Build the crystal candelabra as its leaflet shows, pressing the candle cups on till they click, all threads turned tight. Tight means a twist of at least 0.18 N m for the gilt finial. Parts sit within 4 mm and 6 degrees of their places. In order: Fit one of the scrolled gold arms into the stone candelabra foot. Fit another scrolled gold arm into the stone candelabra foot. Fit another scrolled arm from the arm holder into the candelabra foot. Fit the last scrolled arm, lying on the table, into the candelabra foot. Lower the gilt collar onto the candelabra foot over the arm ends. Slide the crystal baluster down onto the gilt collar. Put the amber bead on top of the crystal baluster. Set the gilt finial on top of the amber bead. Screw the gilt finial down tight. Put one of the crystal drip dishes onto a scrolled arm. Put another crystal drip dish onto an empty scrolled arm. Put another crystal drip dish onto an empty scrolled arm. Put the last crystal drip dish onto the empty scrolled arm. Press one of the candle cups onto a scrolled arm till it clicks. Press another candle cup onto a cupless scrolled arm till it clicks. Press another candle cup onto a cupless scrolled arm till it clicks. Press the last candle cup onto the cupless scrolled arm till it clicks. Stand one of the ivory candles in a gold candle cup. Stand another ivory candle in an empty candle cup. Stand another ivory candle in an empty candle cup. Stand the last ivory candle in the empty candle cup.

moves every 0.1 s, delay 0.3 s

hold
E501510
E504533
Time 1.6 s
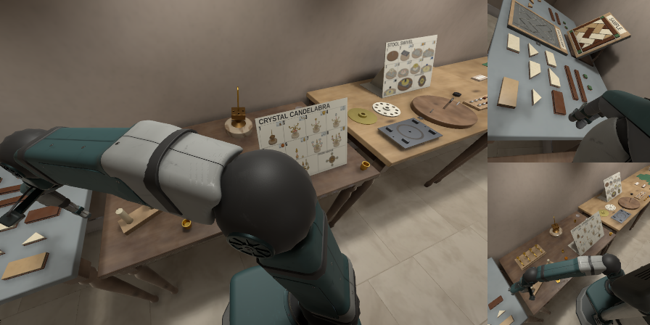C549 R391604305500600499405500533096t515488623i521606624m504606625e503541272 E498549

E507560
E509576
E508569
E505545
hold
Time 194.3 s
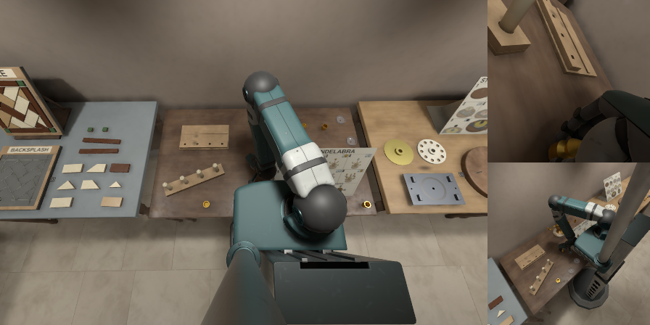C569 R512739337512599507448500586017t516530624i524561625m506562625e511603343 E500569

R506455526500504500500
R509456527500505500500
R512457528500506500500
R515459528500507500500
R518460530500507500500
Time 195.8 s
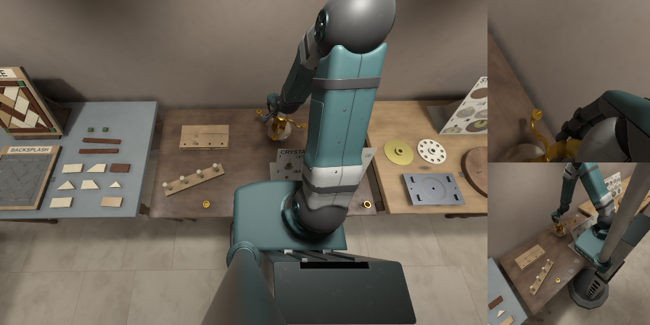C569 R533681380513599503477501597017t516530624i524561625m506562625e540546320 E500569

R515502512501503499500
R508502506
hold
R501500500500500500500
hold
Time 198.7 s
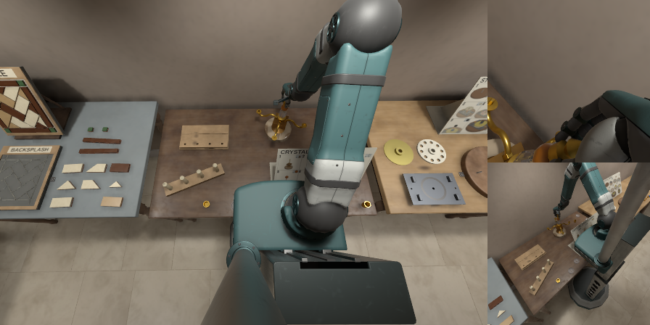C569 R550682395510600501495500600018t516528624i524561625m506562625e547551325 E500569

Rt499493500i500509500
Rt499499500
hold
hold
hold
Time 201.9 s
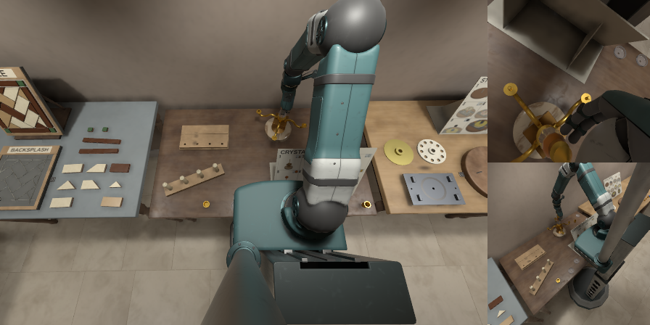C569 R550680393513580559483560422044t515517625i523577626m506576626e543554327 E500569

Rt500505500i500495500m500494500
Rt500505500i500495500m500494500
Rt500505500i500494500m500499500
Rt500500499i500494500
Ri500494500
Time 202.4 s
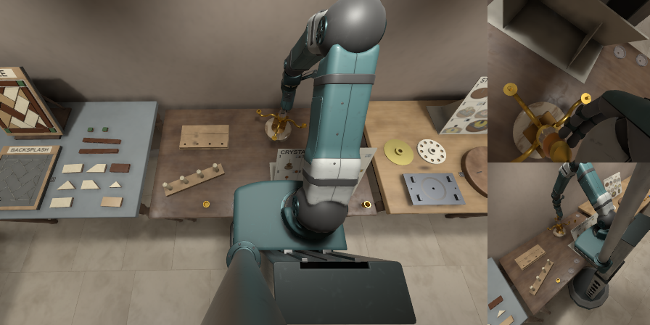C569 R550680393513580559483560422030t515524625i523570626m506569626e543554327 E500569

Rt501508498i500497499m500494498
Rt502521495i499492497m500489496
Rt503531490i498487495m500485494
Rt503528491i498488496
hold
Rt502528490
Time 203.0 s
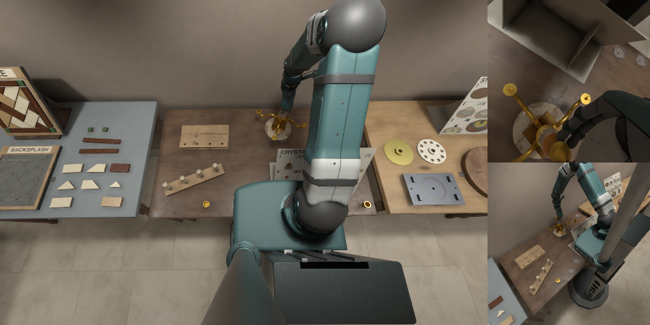C569 R550679393513580559483560422025t515526624i524565625m506568626e543554328 E500569

Ri498488496m499484494
Rt503529490
Rt503530489m499483493
Ri498487496
R500500500500501500500t503531489
R499500500501506500500
R498501501501513500500t503532487i498486495m500482492
R498501501501521500500
R497501502501528500500m499481492
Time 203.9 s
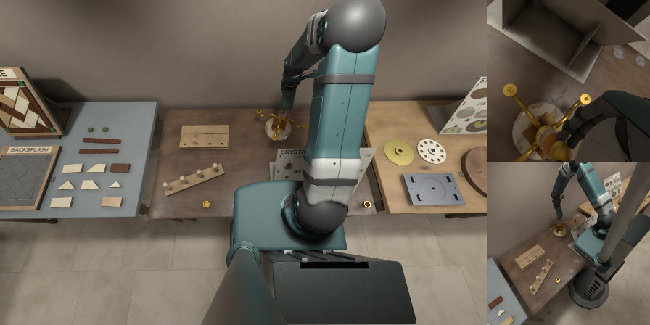C569 R550679393513580558483560422025t515527624i523564625m506568626e543554328 E500569

R497501503501535500500t504532487
R497501504501541500500
R496501505501548500500
R497501506501554500500
R498501507501557500500
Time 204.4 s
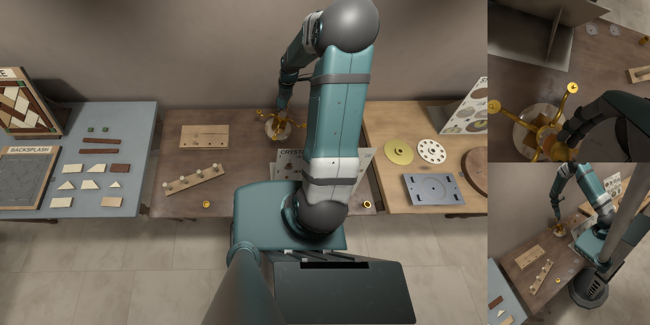C569 R549679393533580550457560432024t514527624i523564625m506569626e542555329 E500569

R500501508501558500500
R502501508501558500500
R504501507501558500500
R506501506501558500500
R507501505501559500500t506532488
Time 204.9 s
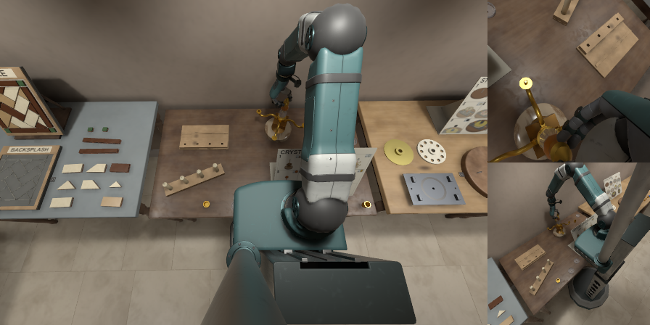C569 R549679394560580496420560503024t514527624i523564625m505569626e541561333 E500569

R508501503500559500500
R509501502500559500500
R509501500500558500500
R509501498499558500500
R508501496499558500500
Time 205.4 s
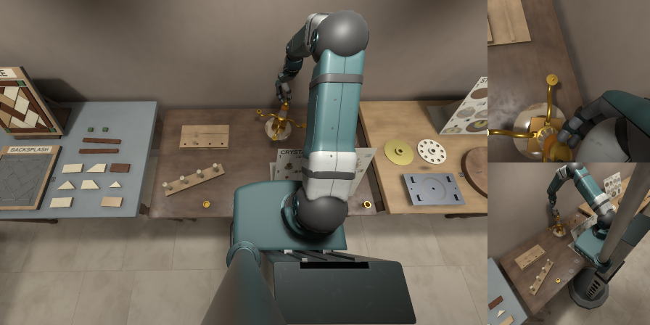C569 R549679395526580446465560572024t514527624i523564625m505568626e546564336 E500569

R507501495499559500500
R506501493499558501500
R505501492498558501500
R503502492498558501500
R501501492499558501500
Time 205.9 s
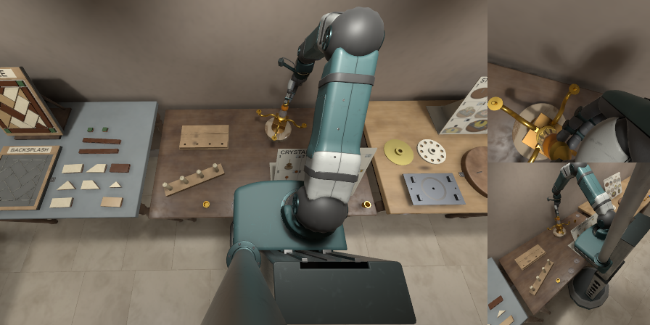C569 R550679395470581449540559570024t516527624i523564625m505568626e550562333 E500569

R499501491499558501500t502532487
R498501492498558501500
R496501493498557501500
R495501494499555500500
R495501495499549500500
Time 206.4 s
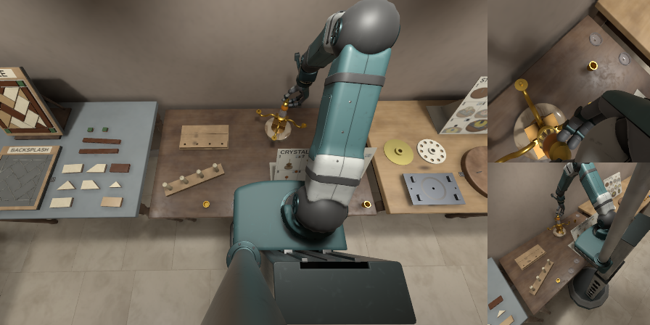C569 R551679394440580502580560500024t516527624i523564625m505568626e551556329 E500569

R495501496500543500500
R495501498500536500500
R496501499500529500500
R497501499501522500500
R497501500501515500500
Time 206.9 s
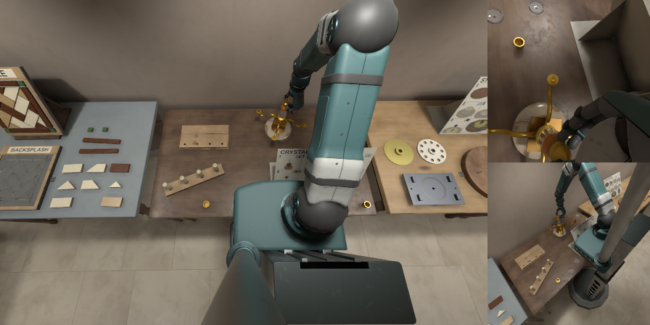C569 R551680393467580550544560433024t516527624i523564625m505567626e547553327 E500569

R498501500501508500500
hold
hold
Rt501525492i499490497m500486495
Rt500509498i500497499m500495498
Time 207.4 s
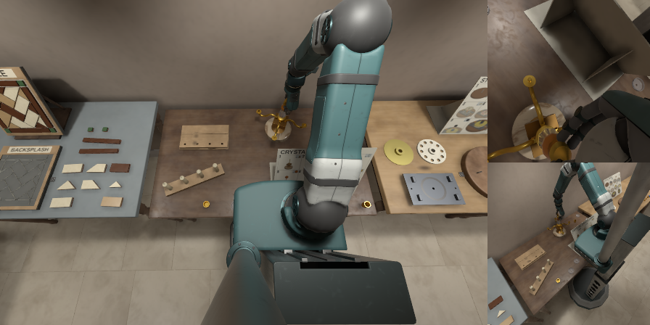C569 R550680393491580559511559420024t515527624i523564625m505567626e545553327 E500569

Rt500499500i500501500m500501500
Rt500497500i500504500m500504500
Rt500495499i500505500m500506500
Rt500490499i500512500m500510500
Rt500492500i500511501m501506500
Rt500496500i500507500
Ri500501500
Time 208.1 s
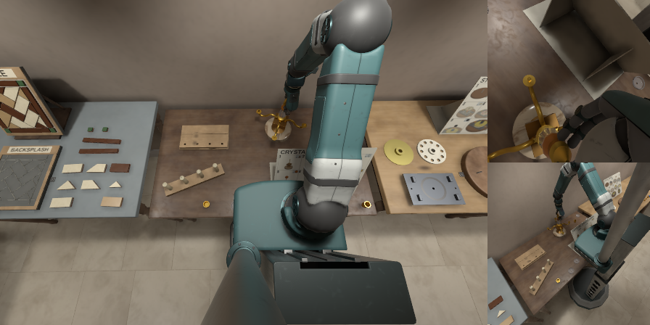C569 R550680393492580559511560421030t515523624i524567625m505571625e545553327 E500569

Rt500501500
R501500500500499500500
R501500500500493500500
R502500500500487500500
R503500501500479500500
R503500501500472500500
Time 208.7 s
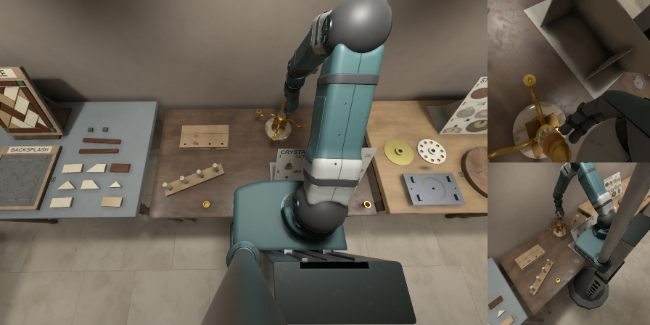C569 R550680393491580560512560421044t515517624i524576625m506577625e545553327 E500569

R504500502500465500500
R504500503500459500500
R504500504500452500500
R503500505500447500500
R502500506500444500500
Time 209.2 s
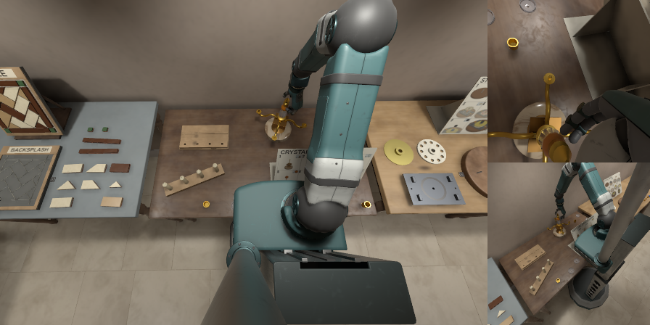C569 R551680393467580550544560433044t515517624i524576625m506577625e547553327 E500569

R501500507500443500500
R500500507500442500500
R498500506500442500500
R497500506501442500500
R496500505501442500500
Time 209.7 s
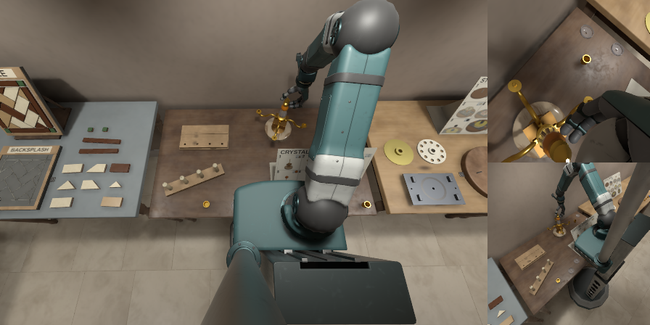C569 R551680394440580501580560499044t515517624i524576625m506577625e551557330 E500569

R495500503500442500500
R494500502500442500500
R493500501500442500500
R493500500500443500500
R494500499500443500500
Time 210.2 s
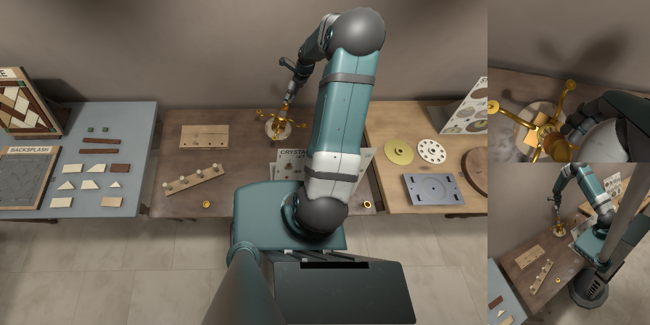C569 R550680395470580448539560569044t515517624i524576625m506577625e550563334 E500569

R494500497500442500500
R495500496500442500500
R496500495500443500500
R497499494500442500500
R498499493500442500500
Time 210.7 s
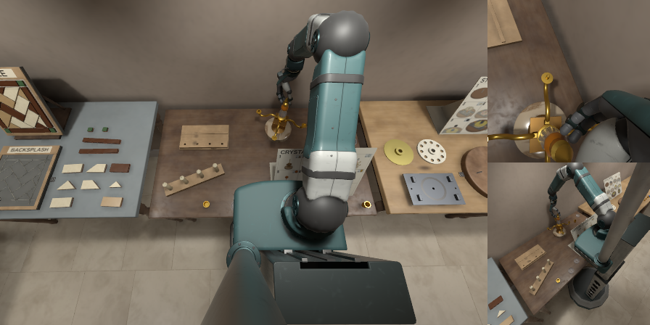C569 R549680395532580449458560568044t515517624i524576625m506577625e545564336 E500569

R500500493500442500500
R501500494499443500500
R502500494499444500500
R503500495500446500500
R504500496500451500500
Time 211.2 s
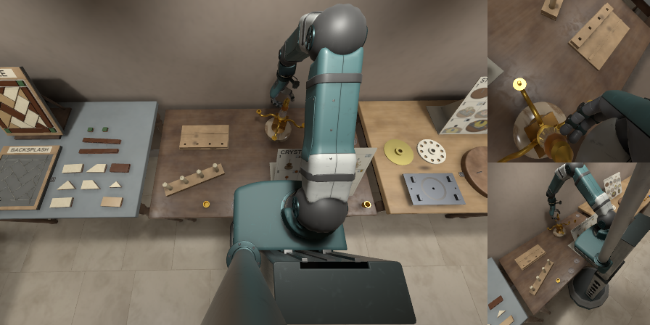C569 R549680394560580504420560496044t515517624i524576625m506577625e541560333 E500569

R504500497500457500500
R504500498500464500500
R503500498500471500500
R502500499500479500500
R502500500500485500500
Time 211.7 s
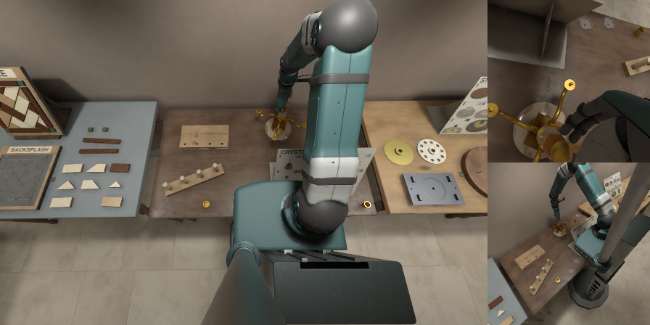C569 R549680393533580551456560433044t515517624i524576625m506577625e542555329 E500569

R501500500500492500500
hold
hold
hold
Rt500505500i500496500m500495500
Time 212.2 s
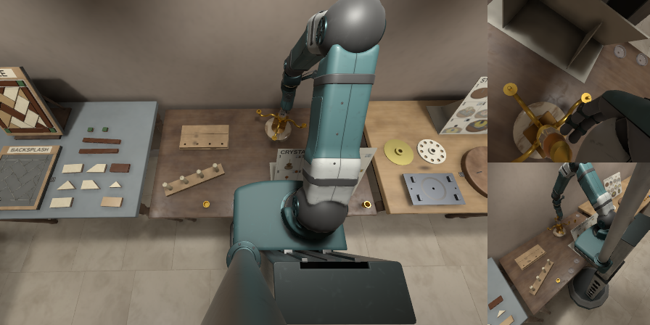C569 R550680393513580559483560422044t515517624i524576625m506577625e543554328 E500569

hold
R500499500i500496500m500495500
Rt500504500i500496500m500495500
Rt500503500i500496500m500495500
Rt500504500i500496500m500495500
Rt500504500i500496500m500495500
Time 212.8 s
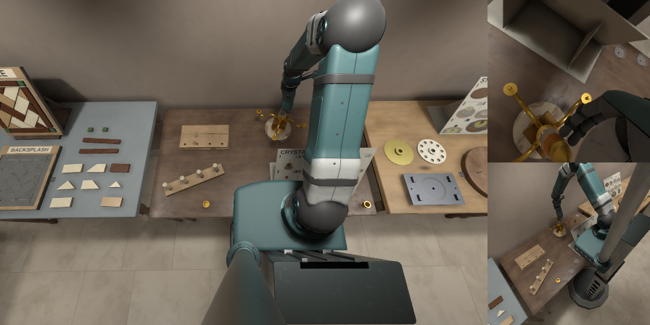C569 R550680393513580559483560422036t515521624i524572625m506572625e543554328 E500569

Rt500504500i500496500m500500499
Rt500499500i500496500m500500499
Ri500496500
Rt500507498i500498499m500495499
Rt501519495i499493498m500490497
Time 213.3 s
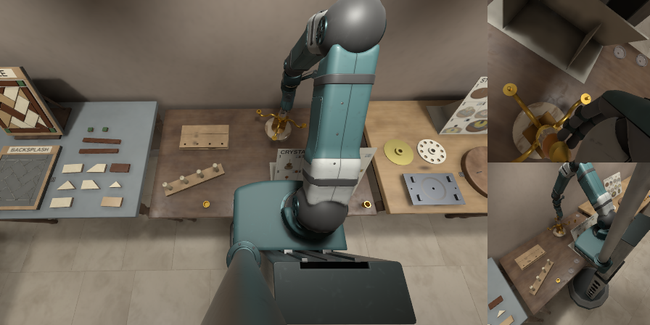C569 R550680393513580559483560422027t516525625i524566625m506568626e543554328 E500569

Rt501521495i499492498m500490497
Rt501521494i499492498m500488496
R500501501500500500500t502522493i498491497m500487495
hold
Rt502523493i498491497m499486495
Rt502526491i498489496m499485494
Rt502529489i498487495m499483493
